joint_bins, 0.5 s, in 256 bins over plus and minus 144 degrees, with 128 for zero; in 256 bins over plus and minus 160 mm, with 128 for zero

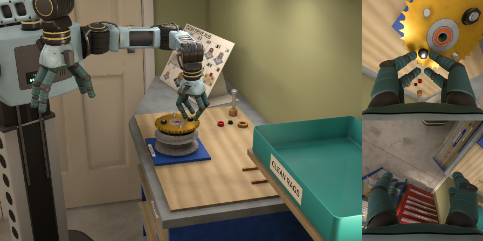R joints 132 17 -126 50 -47 102 114, 560 -192 372, 0 0 -100, 0 100 0, 112, tips 19 -66 131, 19 66 131, -19 66 131, -19 -66 131. L joints 81 68 -77 103 -95 98 -127, 463 344 138, -2 6 -100, -95 -31 0, 21, tips 19 19 131, 19 -18 131, -19 -11 128, -19 11 128. Torso joints 717. Base. Camera 1507 -716 785, -66 63 -41, 69 72 0

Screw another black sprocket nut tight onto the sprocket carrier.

128 128 128 128 128 128 128 255 128 128 128 128 128 128 128 128 128 128 128 128 126 128 130 128 131 128 183 53 128 128 128 128 128 128 128 123 130 128 133 130 128 128 128 128
